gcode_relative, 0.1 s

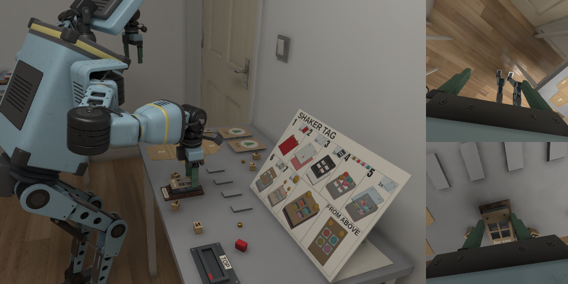R 187 -536 46, 1 -2 -100, -41 -91 1, 56. L 467 243 255, 0 0 -100, 0 -100 0, 110. Base. Camera -419 -1244 622, 63 64 -43, 72 -69 4

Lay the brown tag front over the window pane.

T1 G91 G1 X0.6 Y-0.1 Z-2.0 A0.0 B0.0 C0.0 S52.8
